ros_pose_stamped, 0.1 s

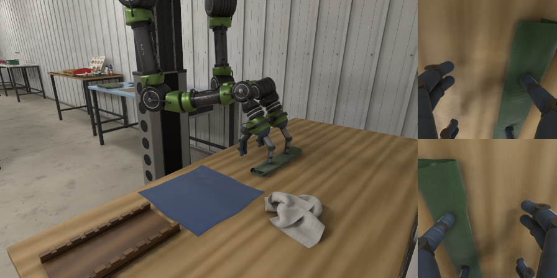R 489 -44 891, -3 0 -100, -100 0 3, 96, tips 0 -57 146, 12 55 147, -12 55 147. L 489 80 891, -3 0 -100, 100 0 -3, 96, tips 0 57 145, 12 -55 147, -12 -56 147. Base. Camera 980 -808 1279, -65 68 -34, 73 69 -1
right_pose: {position: {x: 0.4894, y: -0.0439, z: 0.8908}, orientation: {x: 0.707, y: -0.707, z: -0.012, w: 0.010}}
right_gripper: {position: 0.0956}
right_thumb: {thumb_x: 0.0000, thumb_y: -0.0574, thumb_z: 0.1457}
right_index: {index_x: 0.0115, index_y: 0.0553, index_z: 0.1467}
right_middle: {middle_x: -0.0115, middle_y: 0.0554, middle_z: 0.1469}
left_pose: {position: {x: 0.4892, y: 0.0802, z: 0.8908}, orientation: {x: -0.705, y: -0.709, z: 0.012, w: 0.011}}
left_gripper: {position: 0.0956}
left_thumb: {thumb_x: 0.0000, thumb_y: 0.0575, thumb_z: 0.1453}
left_index: {index_x: 0.0115, index_y: -0.0549, index_z: 0.1468}
left_middle: {middle_x: -0.0115, middle_y: -0.0555, middle_z: 0.1466}
base: {forward: 0.0000, left: 0.0000, turn_left: 0.000}

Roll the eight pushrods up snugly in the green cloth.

right_pose: {position: {x: 0.4811, y: -0.0442, z: 0.8902}, orientation: {x: 0.708, y: -0.706, z: -0.013, w: 0.011}}
right_gripper: {position: 0.0952}
right_thumb: {thumb_x: 0.0000, thumb_y: -0.0566, thumb_z: 0.1458}
right_index: {index_x: 0.0115, index_y: 0.0556, index_z: 0.1466}
right_middle: {middle_x: -0.0115, middle_y: 0.0558, middle_z: 0.1468}
left_pose: {position: {x: 0.4799, y: 0.0800, z: 0.8901}, orientation: {x: -0.705, y: -0.709, z: 0.013, w: 0.011}}
left_gripper: {position: 0.0946}
left_thumb: {thumb_x: 0.0000, thumb_y: 0.0563, thumb_z: 0.1454}
left_index: {index_x: 0.0115, index_y: -0.0556, index_z: 0.1467}
left_middle: {middle_x: -0.0115, middle_y: -0.0559, middle_z: 0.1464}
base: {forward: 0.0000, left: 0.0001, turn_left: 0.000}
